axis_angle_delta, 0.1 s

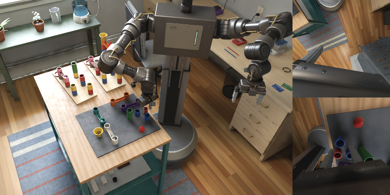R 383 -177 108, 0 0 -100, 69 -72 0, 48. L 539 330 419, 1 0 -100, 0 100 0, 110. Base. Camera 1524 -93 1368, -70 -6 -71, -11 99 3

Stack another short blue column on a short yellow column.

right position: 0.1 0.6 -2.4; rotation: 0.68 -0.73 0.10 0.3
left position: 0.0 -0.1 0.0; rotation: 0.98 -0.12 -0.13 0.1
base: 0.0 0.0 0.0
